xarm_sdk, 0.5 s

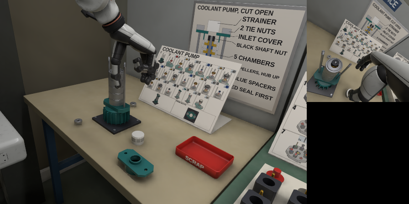R 517 -185 212, 0 1 -100, 98 -19 -1, 85, tips 22 14 177, 33 119 178, 9 122 178, -14 57 94, -30 55 85. Base. Camera 46 -711 457, 68 61 -41, 69 -72 7
arm.set_servo_cartesian([517.2, -185.3, 212.1, -179.7, -0.8, 79.1])
arm.set_gripper_position(530)
arm.move_thumb(21.5, 14.2, 176.8)
arm.move_index(33.5, 118.7, 178.1)
arm.move_middle(9.1, 122.3, 177.9)
arm.move_ring(-14.1, 57.4, 93.6)
arm.move_little(-30.3, 55.3, 85.0)
base.move(0.0, 0.0, 0.0)

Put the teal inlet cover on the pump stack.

arm.set_servo_cartesian([493.4, -291.6, 154.5, -180.1, 0.0, 83.7])
arm.set_gripper_position(456)
arm.move_thumb(21.5, 17.5, 176.8)
arm.move_index(33.5, 114.7, 178.1)
arm.move_middle(9.1, 115.1, 177.9)
arm.move_ring(-14.1, 56.4, 93.6)
arm.move_little(-29.3, 55.3, 85.0)
base.move(-0.1, -0.2, 0.0)
